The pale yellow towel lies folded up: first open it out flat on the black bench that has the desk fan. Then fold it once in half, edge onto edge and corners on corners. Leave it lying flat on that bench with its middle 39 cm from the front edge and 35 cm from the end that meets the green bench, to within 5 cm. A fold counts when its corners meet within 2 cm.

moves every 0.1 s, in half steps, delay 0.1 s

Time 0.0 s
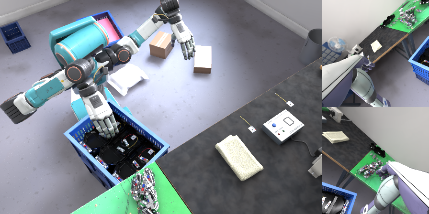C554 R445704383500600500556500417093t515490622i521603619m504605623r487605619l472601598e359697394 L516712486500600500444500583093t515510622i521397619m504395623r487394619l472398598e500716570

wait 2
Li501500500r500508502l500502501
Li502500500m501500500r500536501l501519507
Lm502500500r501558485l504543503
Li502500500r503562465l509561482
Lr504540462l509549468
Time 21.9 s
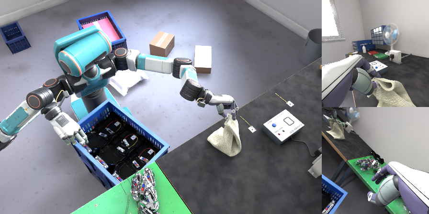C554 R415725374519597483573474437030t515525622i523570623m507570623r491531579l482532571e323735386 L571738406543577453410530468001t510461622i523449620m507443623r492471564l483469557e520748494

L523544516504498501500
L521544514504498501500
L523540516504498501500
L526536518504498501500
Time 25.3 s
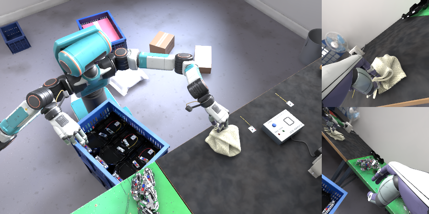C554 R415725374519597483573474437030t515525622i523570623m507570623r491531579l482532571e323735386 L558758404516598486427521565001t513462622i523449620m507445623r492471564l483469557e523750503

L498500500
hold
hold
hold
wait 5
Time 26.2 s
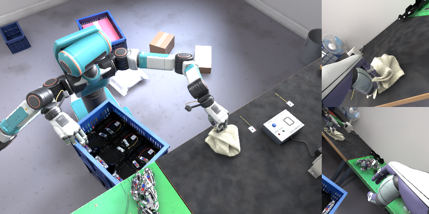C554 R415725374519597483573474437030t515525622i523570623m507570623r491531579l482532571e323735386 L558758404516598486428521566001t513462622i523449620m507445623r492471564l483469557e523750503

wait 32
L500490498498496500500
L504478497494492503500
L506464497489486504500
L507450495483480505500
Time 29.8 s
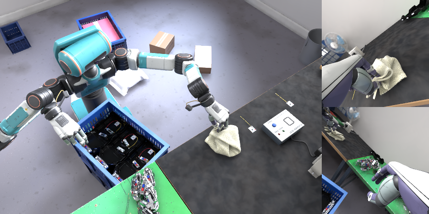C554 R415725374519597483573474437030t515525622i523570623m507570623r491531579l482532571e323735386 L559754403515597482423522560001t513462622i523449620m507445623r492471564l483469557e522749501

L509440492481476506500
L511438492479474506500
L509438492478474504500e493474485
L505438493478474504500
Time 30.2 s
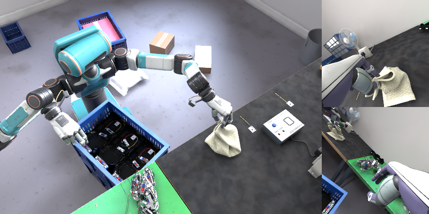C554 R415725374519597483573474437030t515525622i523570623m507570623r491531579l482532571e323735386 L561741401515594470412527540000t512462622i523449620m507445623r492471564l483469557e521744497

L501438494478474502500
L499442494480474502500
L497442492480474500500
L495442493480474500500
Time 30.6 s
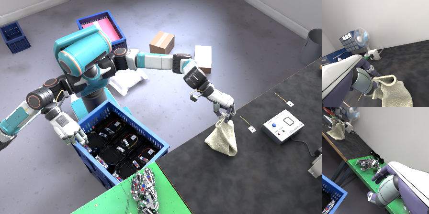C554 R415725374519597483573474437030t515525622i523570623m507570623r491531579l482532571e323735386 L561727399521589458406530517000t512462622i523449620m507444623r492471564l483469557e519739492

L493444493480474500500
L491444494480474500500
L486442492481474497500
L480444491483476497500e480466467
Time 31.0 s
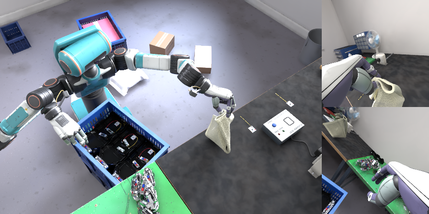C554 R415725374519597483573474437030t515525622i523570623m507570623r491531579l482532571e323735386 L559715397530581450405531493000t511462622i523449620m507444623r492471564l483469557e515734485

L478448490485478497500e478464469
L478452492487480498500
L484464493489484498500
L489478496493490497500
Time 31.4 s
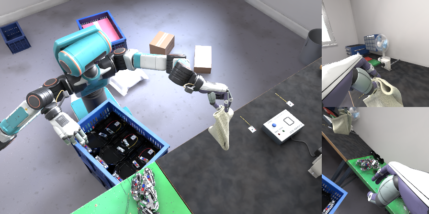C554 R415725374519597483573474437030t515525622i523570623m507570623r491531579l482532571e323735386 L555704395539576448408531476000t511462622i523449620m507444623r492471564l483469557e510727479

L496490499
L498496500500498500500
hold
hold
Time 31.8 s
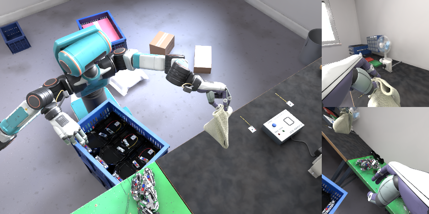C554 R415725374519597483573474437030t515525622i523570623m507570623r491531579l482532571e323735386 L555703395541575448409531473000t511462622i523449620m507444623r492471564l483469557e510727478

hold
hold
hold
hold
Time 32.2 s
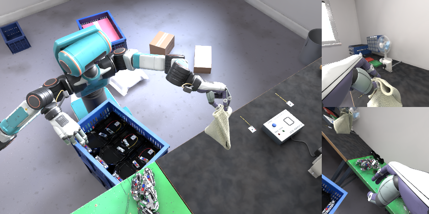C554 R415725374519597483573474437030t515525622i523570623m507570623r491531579l482532571e323735386 L555704395541575448409531473000t511462622i523449620m507444623r492471564l483469557e510727478

hold
hold
hold
hold
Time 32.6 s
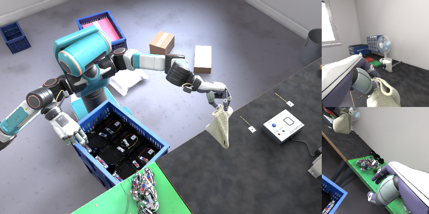C554 R415725374519597483573474437030t515525622i523570623m507570623r491531579l482532571e323735386 L555704395540575448409531474000t511462622i523449620m507444623r492471564l483469557e510727478

hold
hold
hold
hold
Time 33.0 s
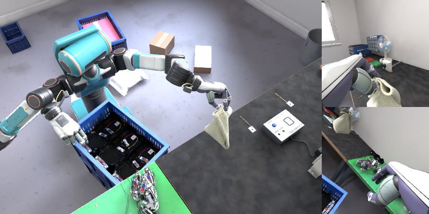C554 R415725374519597483573474437030t515525622i523570623m507570623r491531579l482532571e323735386 L555704395540575448409531474000t511462622i523449620m507444623r492471564l483469557e510727478

hold
hold
hold
hold
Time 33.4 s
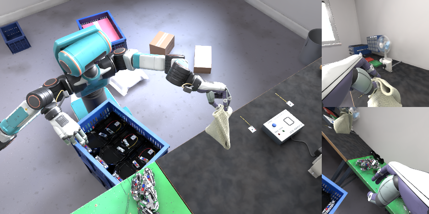C554 R415725374519597483573474437030t515525622i523570623m507570623r491531579l482532571e323735386 L555704395540575448409531474000t511462622i523449620m507444623r492471564l483469557e510727478

hold
hold
hold
hold
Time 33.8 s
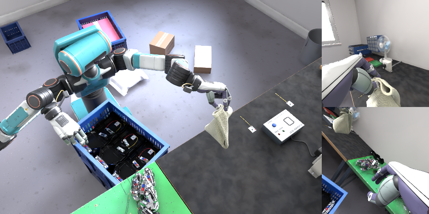C554 R415725374519597483573474437030t515525622i523570623m507570623r491531579l482532571e323735386 L555704395540575448409531474000t511462622i523449620m507444623r492471564l483469557e510727478

L496506499498500500500
L493518495498502500500
L490536492496502499500
L490550492496502499500
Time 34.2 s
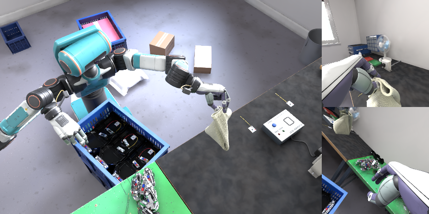C554 R415725374519597483573474437030t515525622i523570623m507570623r491531579l482532571e323735386 L553708393540574446408531474000t511462622i523449620m507444623r492471564l483469557e511730479

L500554500
L512554510e519532527
L526554520e523532535
L533554526e523532536
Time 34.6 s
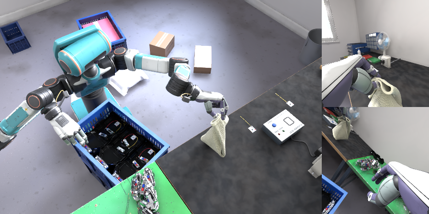C554 R415725374520597483573474437030t515525622i523570623m507570623r491531579l482532571e323735386 L556720395540573445409531474000t511462622i523449620m507444623r492471564l483469557e516738484

L539558525504500501500
L538550528504498501500
L535552526504498501500
L537558522507498503500
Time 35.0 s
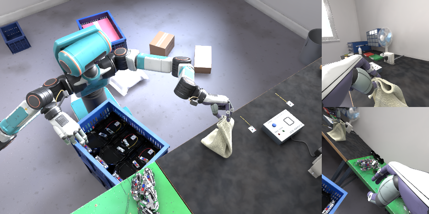C554 R415725374519597483573474437030t515525622i523570623m507570623r491531579l482532571e323735386 L564733401540575448408531474000t511462622i523449620m507444623r492471564l483469557e520745492

L534558520507498503500
L534556518507498503500e508518519
L533554516509496502500e505514515
L531548513508496501500e502516510
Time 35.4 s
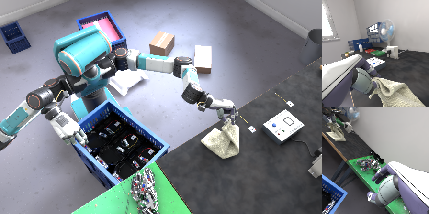C554 R415725374519597483573474437030t515525622i523570623m507570623r491531579l482532571e323735386 L572746405539579453408530474000t511462622i523449620m507444623r492471564l483469557e521750496

L530542509508496501500e500512502
L527532505507498503500
L518522501
L511512502502498500500
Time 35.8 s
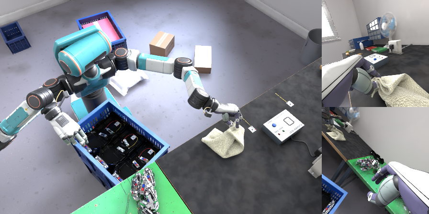C554 R415725374519597483573474437030t515525622i523570623m507570623r491531579l482532571e323735386 L578754406539582458408530474000t511462622i523449620m507444623r492471564l483469557e521752496

L505504503502498500500
hold
L500498500
hold
L500500500
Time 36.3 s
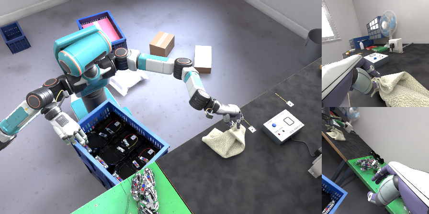C554 R415725374519597483573474437030t515525622i523570623m507570623r491531579l482532571e323735386 L579755406539582459408531474000t511462622i523449620m507444623r492471564l483469557e521752496

L502504502
L504508501
L504506499t506485494i500503499m499506497r500500502l501500503
L502502500t505500498i501492502m499496499r499499506l501501507
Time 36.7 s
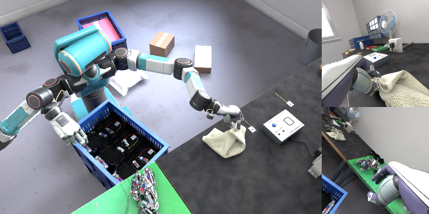C554 R415725374519597483573474437030t515525622i523570623m507570623r491531579l482532571e323735386 L580756406539582459408531474000t511462622i523449620m507444623r492471565l483469557e521753496

L500498500t504510500i501484503m500489500r499498512l499499509
L500496500t504512500i500483503m500489500l499499511
L498494500t502512501i500487501m500491500r500498507
L498492500t501501500i500499500m500501500l500499505
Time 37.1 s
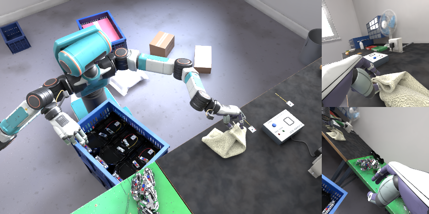C554 R415725374519597483573474437030t515525622i523570623m507570623r491531579l482532571e323735386 L580756406539582459408531474025t515472622i524432623m506432623r491469577l482469568e521753495

L496488501t500501500i500500499m499500500
L494482499t500502500i500499500m500498500
L490470500
L488462502500502500500
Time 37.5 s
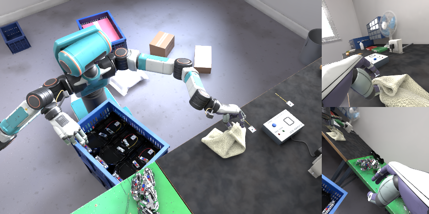C554 R415725374519597483573474437030t515525622i523570623m507570623r491531579l482532571e323735386 L578752406539582459409531474028t515474622i524431623m506431623r492468578l482468570e521751495

L484462503504506501500
L482468503506512501500
L480478502511520502500
L478486504517528503500e504486522
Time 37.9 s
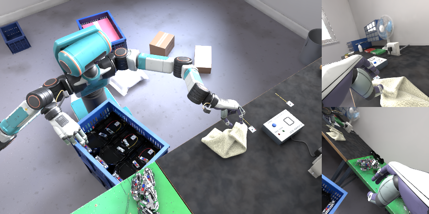C554 R415725374519597483573474437030t515525622i523570623m507570623r491531579l482532571e323735386 L574746406535585460406531484030t515475622i524430623m506430623r492468578l482468570e521748496

L476488504519532503500e504484524
L477488506517532503500
L476490504517530503500
L476490504517530503500
